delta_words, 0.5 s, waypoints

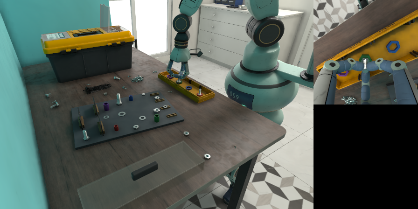R 102 417 908, -2 100 0, -45 -1 -89, 7, tips 0 -12 132, 10 5 132, -10 5 132. Base. Camera 453, -1 53 85, 100 1 0

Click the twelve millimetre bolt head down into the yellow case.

R right 1 down 14 away 1 tipaway 0 close 7t500504498i495496497m506497496 B500500500
